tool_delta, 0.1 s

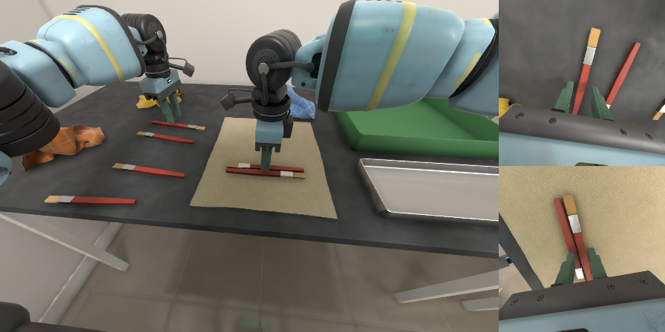R 39 278 290, 0 100 0, 10 0 100, 26. L -243 270 489, 0 100 0, -22 0 -98, 32. Base. Head 6 46. Camera 311, 0 72 70, 100 0 0

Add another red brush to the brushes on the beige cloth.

R498499484500500500500 L498502509 B500500500
